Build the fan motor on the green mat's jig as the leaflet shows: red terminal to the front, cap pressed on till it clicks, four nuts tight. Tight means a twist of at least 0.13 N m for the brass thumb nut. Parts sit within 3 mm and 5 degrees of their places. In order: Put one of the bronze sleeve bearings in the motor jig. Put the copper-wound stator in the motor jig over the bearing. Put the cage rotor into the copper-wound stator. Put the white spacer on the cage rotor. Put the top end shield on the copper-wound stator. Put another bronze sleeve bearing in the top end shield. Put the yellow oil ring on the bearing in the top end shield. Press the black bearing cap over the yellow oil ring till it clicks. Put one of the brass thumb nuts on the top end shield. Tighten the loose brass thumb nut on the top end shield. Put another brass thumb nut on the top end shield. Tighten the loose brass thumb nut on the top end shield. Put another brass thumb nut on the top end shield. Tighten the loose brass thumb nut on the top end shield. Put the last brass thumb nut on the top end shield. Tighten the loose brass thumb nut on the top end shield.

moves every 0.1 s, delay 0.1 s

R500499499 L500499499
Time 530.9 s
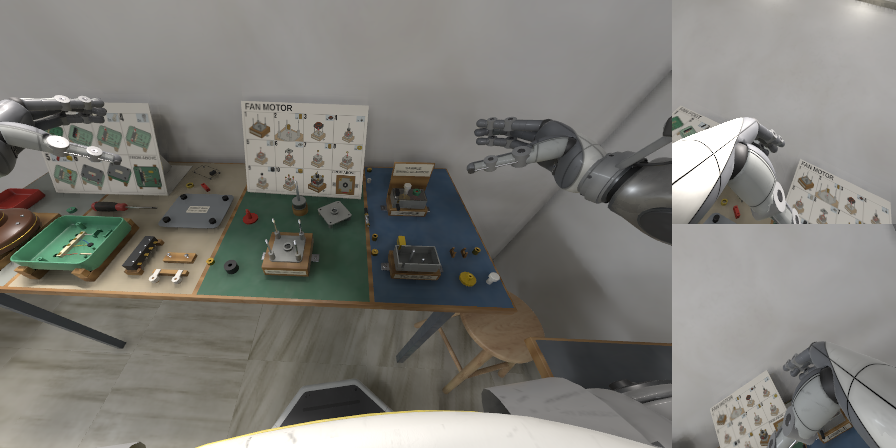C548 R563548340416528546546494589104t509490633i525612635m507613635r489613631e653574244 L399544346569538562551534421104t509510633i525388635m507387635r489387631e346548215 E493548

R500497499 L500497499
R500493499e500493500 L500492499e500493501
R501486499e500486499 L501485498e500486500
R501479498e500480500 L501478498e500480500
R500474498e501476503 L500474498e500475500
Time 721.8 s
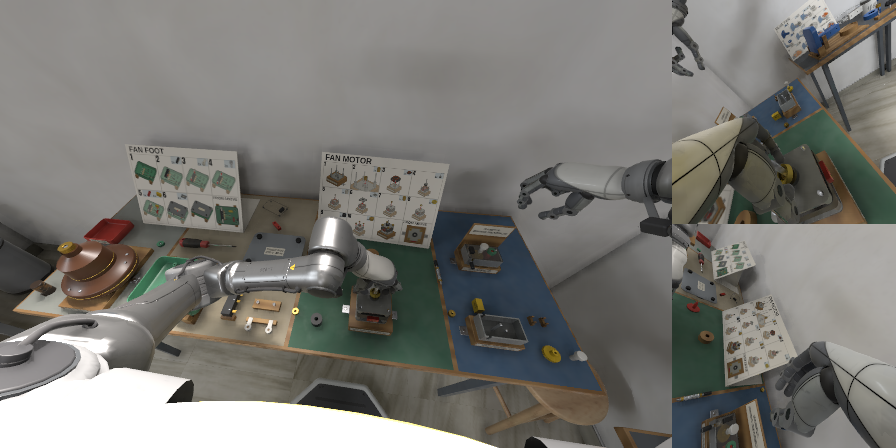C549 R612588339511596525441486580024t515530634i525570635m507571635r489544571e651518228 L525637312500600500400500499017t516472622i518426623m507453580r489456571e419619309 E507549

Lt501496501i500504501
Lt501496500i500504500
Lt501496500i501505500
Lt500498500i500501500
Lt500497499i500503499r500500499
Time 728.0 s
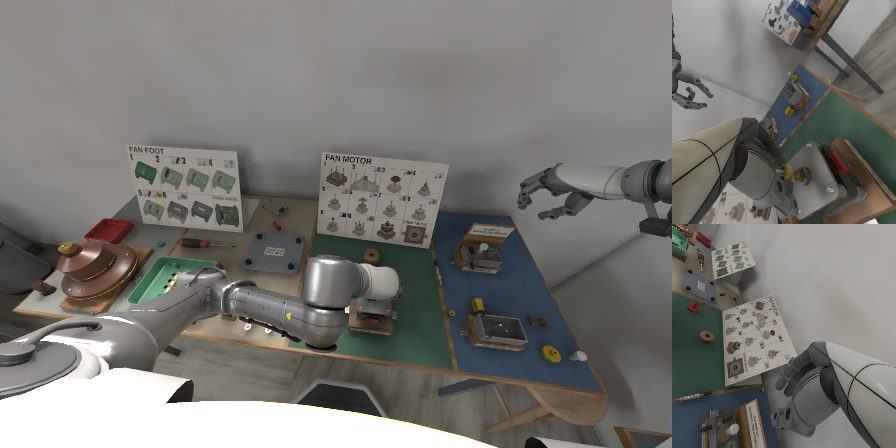C549 R612588339511596525441486580024t515530634i525570635m507571635r489544571e651518228 L526633312502591541400502499011t517468622i518430623m507452572r489455564e422624305 E507549

L499507499
L498504500
L498504500
L497503500
L496502500
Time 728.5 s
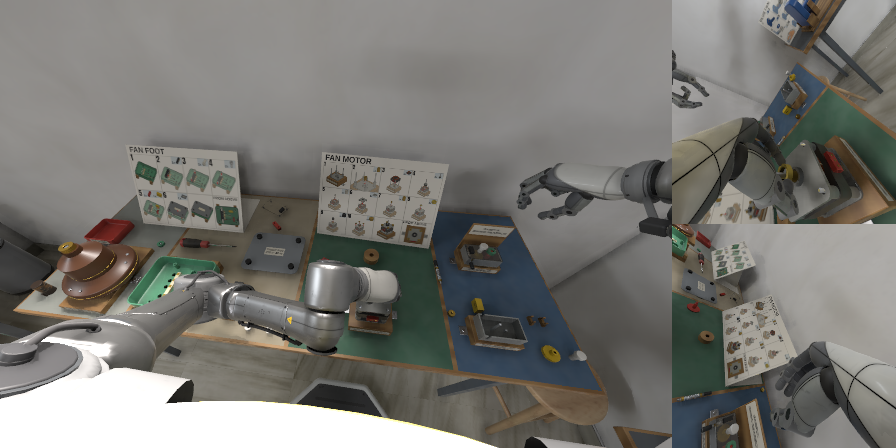C549 R612588339511596525441486580024t515530634i525570635m507571635r489544571e650518228 L526635312502591542400503499011t517468622i518430623m507451570r489455564e421624304 E507549

L497502499
L499502499
L501502500
L501502501
L500501502
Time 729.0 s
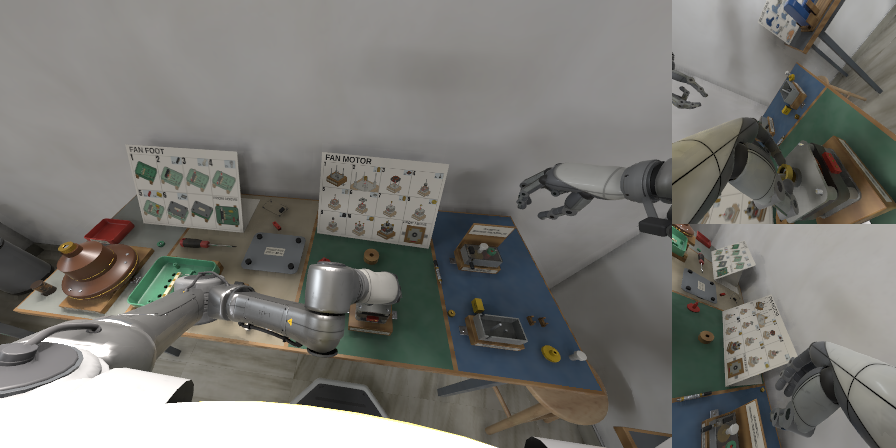C549 R612588340511596525441486580024t515530634i525570635m507571635r489544571e651518228 L526636311502591542400502499011t517468622i518430623m507452570r489455564e422625303 E507549

L498501503
L496502503
L495502502
L496502500
L498503499
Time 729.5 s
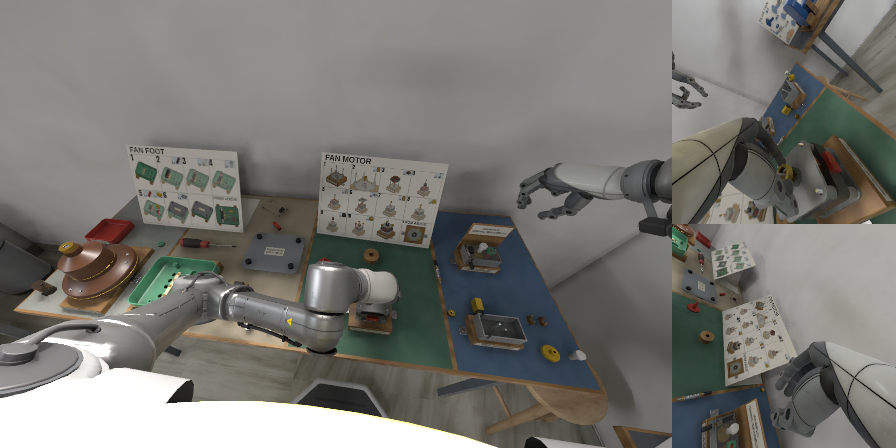C549 R612588340511596525441486580024t515530634i525570635m507571635r489544571e650518229 L525636312502591542400502500011t517468622i518430623m507451570r489455564e421625303 E507549

L500503500
L501502501
L500501503
L499501504
L498502504i500502499m500501501
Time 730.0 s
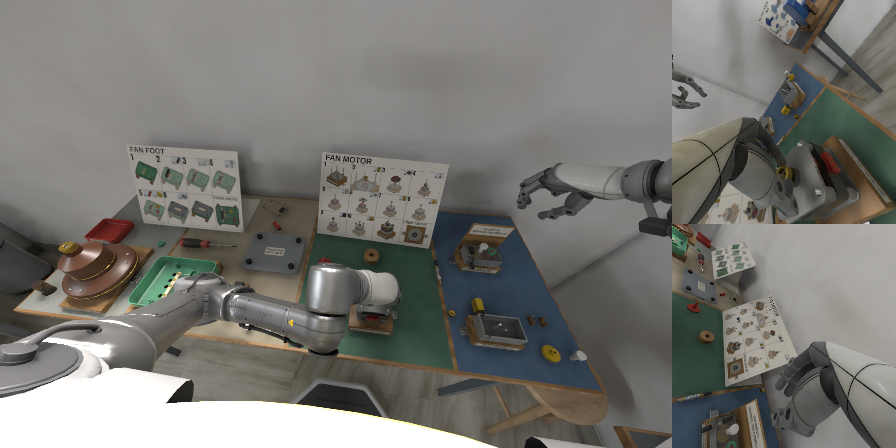C549 R612588340511596525441486580024t515530634i525570635m507571635r489544571e651518229 L526637312502591542400502500010t517468622i518431623m507452570r489455564e421625303 E507549

L497502503
L497503502
hold
L498504502
hold
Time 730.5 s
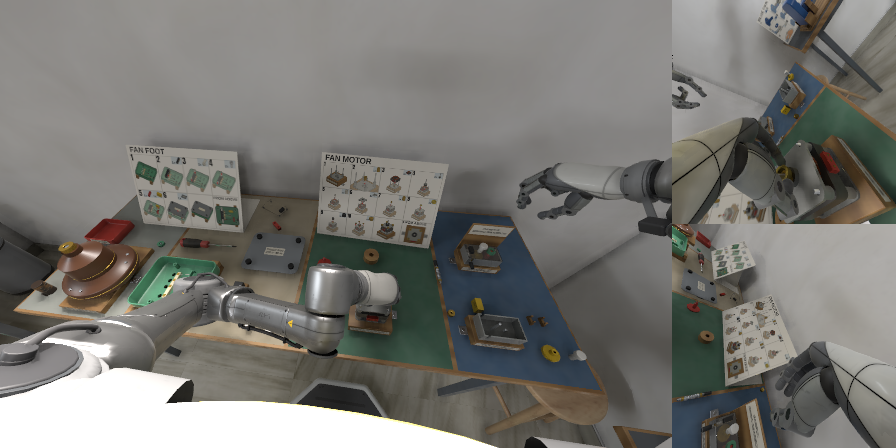C549 R612588340511596525441486580024t515530634i525570635m507571635r489544571e650518229 L526637312502591542400502500010t517468622i518431623m507452570r489455564e421625303 E507549

L498503502t501496499
Lt501496499
hold
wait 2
L499499500500500500500
hold
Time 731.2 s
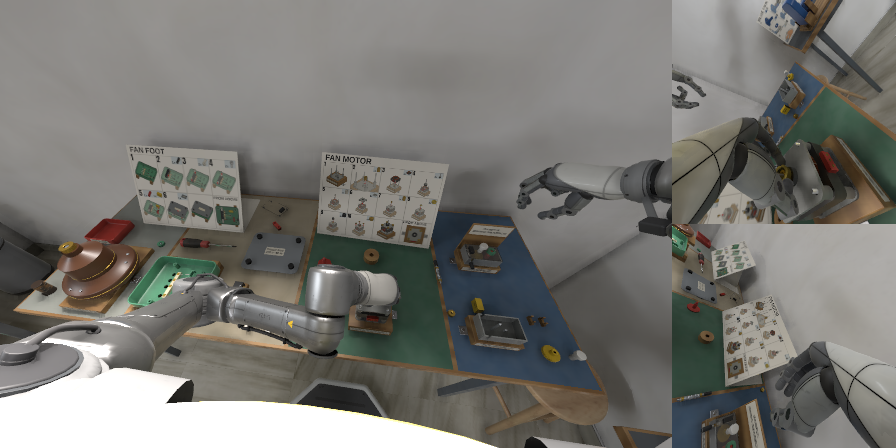C549 R612588340511596525441486580024t515530634i525570635m507571635r489544571e651518229 L526638312502591542400502500010t517468622i518431623m507452570r489455564e421625303 E507549

L499500500
hold
L499499499500500500500
hold
hold
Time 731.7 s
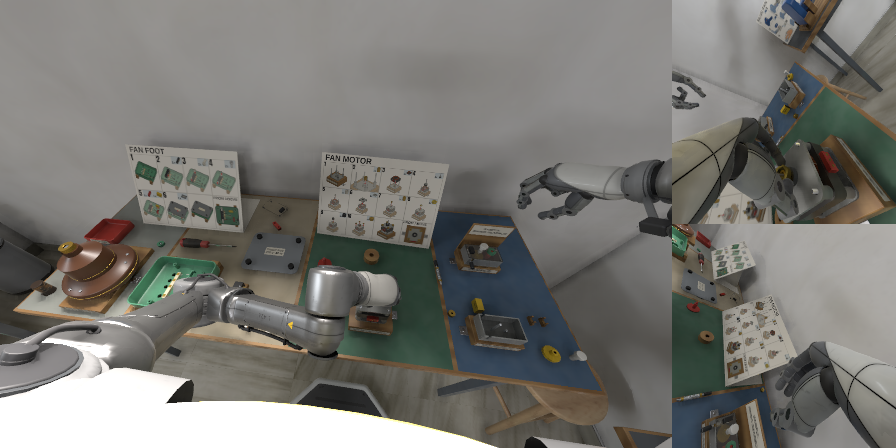C549 R612588339511596525441486580024t515530634i525570635m507571635r489544571e651518228 L526637311502590543400502500010t517467622i518431623m507452571r489455564e421625302 E507549

hold
hold
Lt501498500i500501500
Lt500501500i500499500
hold
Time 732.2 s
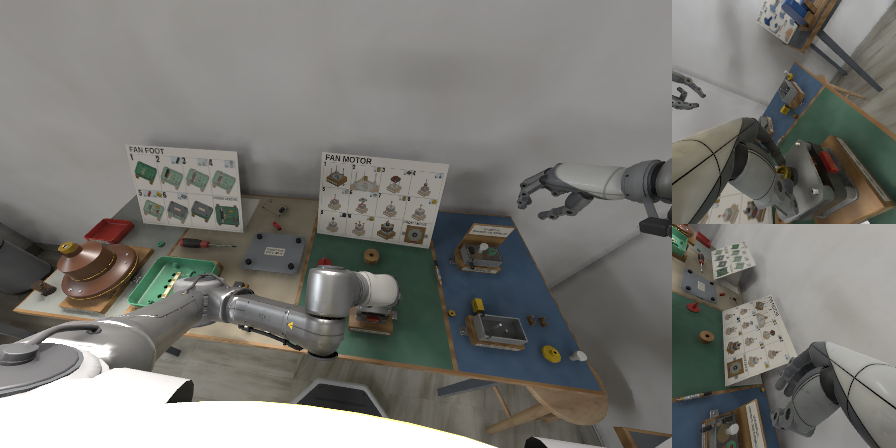C549 R612588339511596525441486580024t515530634i525570635m507571635r489544571e651518228 L526637311502590543400502500010t517468622i518430623m507452571r489455564e421625302 E507549

Lt500501500
Lt500501500i500499500
Lt500502500i500498500
Lt499505500i499495500m500500501r500500501
Lt499505500i499495500m500501504r500501504
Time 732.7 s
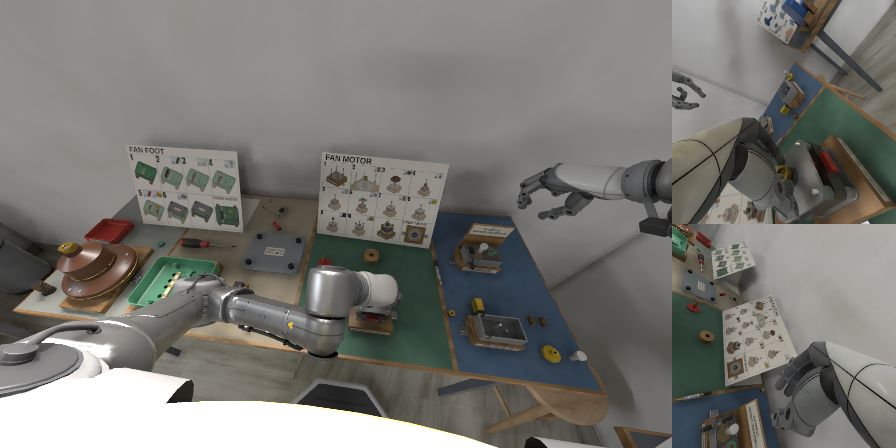C549 R612588339511596525441486580024t515530634i525570635m507571635r489544571e651518228 L526637311502590543400502500014t516470622i518428623m507452571r489455564e421625302 E507549

Lm500502506r500501505
Lm500502507r500501505
Lm500500507
Lt500501500m500499506r500500503
Lm499498506r500500503
